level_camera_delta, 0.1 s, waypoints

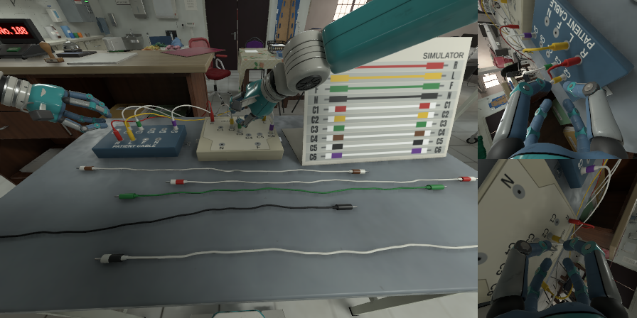R 6 203 426, -50 68 54, 18 -53 83, 29, tips 0 -21 123, 21 0 123, 0 21 124, -22 0 123. L -378 206 408, 57 65 51, 9 57 -82, 30, tips 0 21 123, 21 0 123, 0 -22 124, -21 0 123. Base. Head -2 41. Camera 1149, 0 66 75, 100 0 0

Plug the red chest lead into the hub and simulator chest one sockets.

R501500498501500499501t500500500i500500500m500500500r500500500 L500499500500500500499t500500500i499500500m500500500r499500500 B500500501 E505497
